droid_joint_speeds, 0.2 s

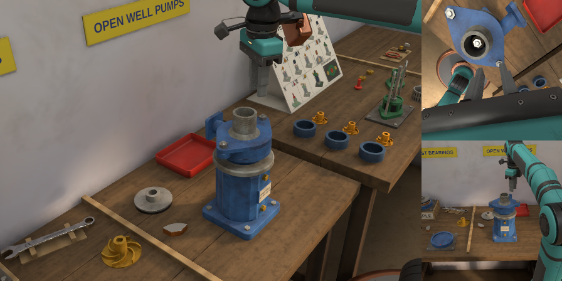R joints 12 -13 101 0 92 130, 506 -92 1073, 0 0 -100, 62 -79 0, 29. Camera 348 779 1480, 25 -81 -53, -96 -29 -1

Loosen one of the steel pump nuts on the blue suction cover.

[0.17, -0.03, 0.23, 0.00, -0.20, -0.17, 0.74]
